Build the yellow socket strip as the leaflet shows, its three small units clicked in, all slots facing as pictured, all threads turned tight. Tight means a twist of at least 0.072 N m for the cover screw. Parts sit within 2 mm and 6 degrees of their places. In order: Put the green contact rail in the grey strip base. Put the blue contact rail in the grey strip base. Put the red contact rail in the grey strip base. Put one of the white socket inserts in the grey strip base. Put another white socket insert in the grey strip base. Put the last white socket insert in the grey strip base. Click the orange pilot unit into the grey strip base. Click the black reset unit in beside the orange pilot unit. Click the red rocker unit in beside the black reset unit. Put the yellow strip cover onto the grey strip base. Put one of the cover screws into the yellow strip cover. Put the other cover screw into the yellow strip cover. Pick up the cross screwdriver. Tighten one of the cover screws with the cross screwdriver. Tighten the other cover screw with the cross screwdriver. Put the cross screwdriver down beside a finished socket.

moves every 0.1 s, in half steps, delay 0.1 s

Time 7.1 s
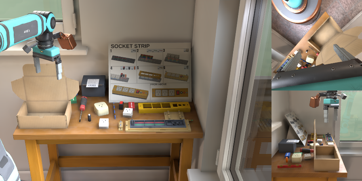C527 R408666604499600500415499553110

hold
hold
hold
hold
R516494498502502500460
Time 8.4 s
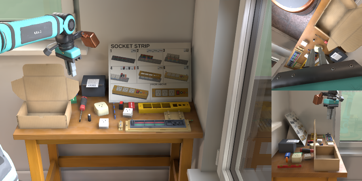C527 R436666605509599512425499566013

R656522508519532477500
R656522508519532475500
R655524506519532475500
R656526508519530473500
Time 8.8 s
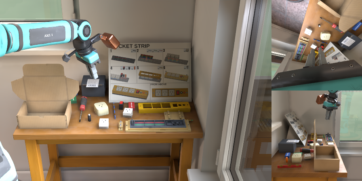C527 R459669607523595519437499578013

R655528506517530474500
R655530506516530472500
R655532504514530472500
R653534504514530472500
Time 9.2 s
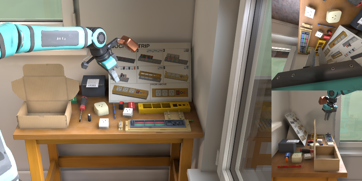C527 R486675608540589522452500588013

R653534504512530473500
R651538505512530473500
R650540503510530471500
R648544503510530471500
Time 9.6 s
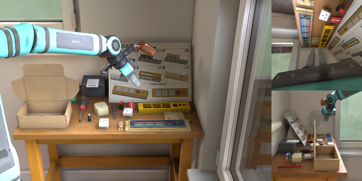C527 R506679608553582521464500593013

R646546504508528472500
R644550504508528472500
R642552503506526472500
R640558503504526472500
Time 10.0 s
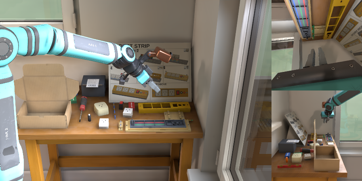C527 R528687608567573515479500598013

R638564502503524475500
R632572503503524475500
R624580503503522477500
R611592502502518481500
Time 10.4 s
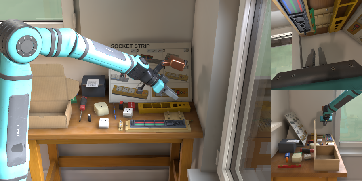C527 R549696609577564507491500600013

R595598503501514485500
R570594503
R545582500
R524560499
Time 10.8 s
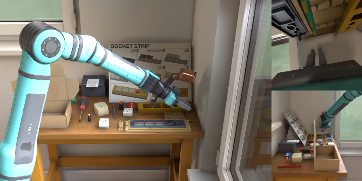C527 R563711609581558501499500600013

R510542500
hold
hold
hold
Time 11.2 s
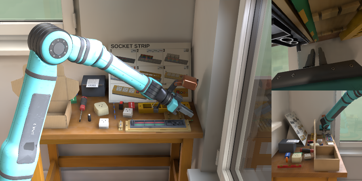C527 R566718609582558501499500600013

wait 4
R496496499
hold
hold
R498498500500500498503
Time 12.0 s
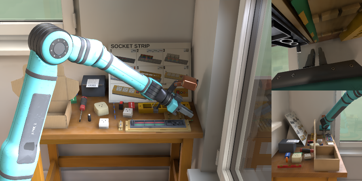C527 R565718609582558501499500600013

R503502503
R505506505
R506508507
R506508507
